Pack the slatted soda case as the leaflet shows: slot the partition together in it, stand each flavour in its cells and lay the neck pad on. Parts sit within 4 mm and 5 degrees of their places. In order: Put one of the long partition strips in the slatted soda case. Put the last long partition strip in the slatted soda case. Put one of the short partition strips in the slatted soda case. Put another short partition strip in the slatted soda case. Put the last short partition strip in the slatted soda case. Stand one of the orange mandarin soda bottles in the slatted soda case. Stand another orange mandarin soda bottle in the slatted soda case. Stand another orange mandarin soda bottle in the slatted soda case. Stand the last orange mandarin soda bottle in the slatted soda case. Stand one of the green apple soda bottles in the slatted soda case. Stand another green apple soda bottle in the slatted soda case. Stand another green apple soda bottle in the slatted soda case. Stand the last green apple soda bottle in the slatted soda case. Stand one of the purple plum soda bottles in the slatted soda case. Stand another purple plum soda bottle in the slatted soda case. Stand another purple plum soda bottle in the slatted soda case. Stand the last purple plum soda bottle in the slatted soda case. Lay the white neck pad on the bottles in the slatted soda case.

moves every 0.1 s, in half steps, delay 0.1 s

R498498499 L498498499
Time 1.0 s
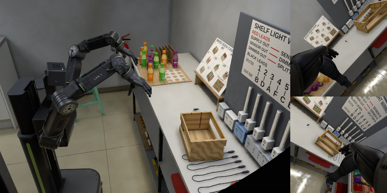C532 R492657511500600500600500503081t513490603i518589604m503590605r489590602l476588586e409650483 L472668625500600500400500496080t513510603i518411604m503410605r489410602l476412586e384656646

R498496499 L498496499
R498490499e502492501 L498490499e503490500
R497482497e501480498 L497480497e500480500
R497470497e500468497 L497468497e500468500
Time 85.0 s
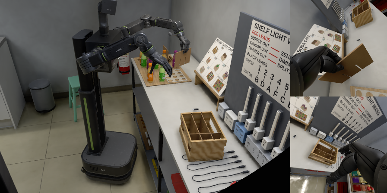C532 R513639523500600501597500476081t513490603i518589604m503590605r489590602l476588586e419626530 L573675685500600500437500578000t513466605i520454606m505454605r491465547l482465543e506635752

B502475469
B501487484
B503493491
B509491486
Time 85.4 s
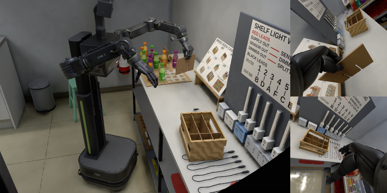C532 R500639507500600501595500469081t513490603i518589604m503590605r489590602l476588586e410626523 L573675664500600500444500583000t513466605i520454606m505454605r491465547l482465543e511635739

B517483472
B525474457
B531466445
B537459435
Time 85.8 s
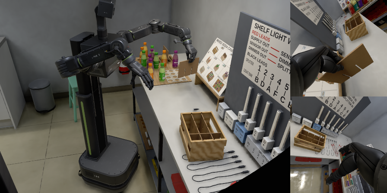C532 R492638491500600500592500460081t513490603i518589604m503590605r489590602l476588586e401626512 L579675640500600499452501588000t513466605i520454606m505454605r491465547l482465543e526635714

B540455428
B542452424
B542452424
B540454426
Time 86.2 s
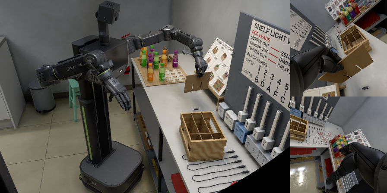C532 R466639454500600500581500442081t513490603i518589604m503590605r489590602l476588586e381626494 L582676582500600499471500596000t513466605i520454606m505454605r491465547l482465543e546635665

B537457432
B533462440
B528470451
B520479464
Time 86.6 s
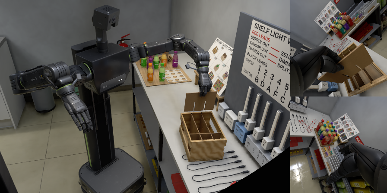C532 R435639426500600501569500427081t513490603i518589604m503590605r489590602l476588586e361626483 L573675529500600500490500599000t513466605i520454606m505454605r491465547l482465543e554635623

B512487479
Lt503488496i498507497m500506497r500499499
hold
hold
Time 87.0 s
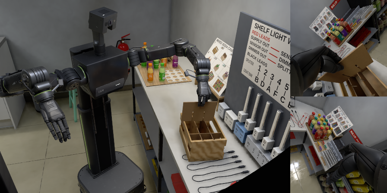C532 R426639420500600500565500424081t513490603i518589604m503590605r489590602l476588586e357626481 L570675516500600500495500600000t513466605i520455606m506454605r491464547l482465543e555635614

hold
hold
hold
hold
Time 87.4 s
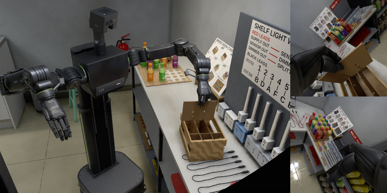C532 R426639421500600500565500424081t513490603i518589604m503590605r489590602l476588586e357626481 L570675517500600500495500600000t513467605i520455605m506454605r491464547l482465543e555635613

hold
hold
hold
hold
